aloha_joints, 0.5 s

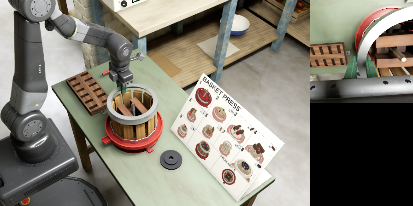R joints -9 27 103 4 51 7, 457 8 194, -1 5 -100, 0 -100 -5, 17. Torso joints 480. Base. Camera -5 -865 1210, 39 54 -75, 82 -58 1
[-0.157, 0.465, 1.790, 0.062, 0.891, 0.119, 0.16, 0.480, 0.000, 0.000, 0.000]

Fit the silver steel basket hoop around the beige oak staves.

[-0.141, 0.497, 1.790, 0.086, 0.859, 0.085, 0.00, 0.480, 0.000, 0.000, 0.000]
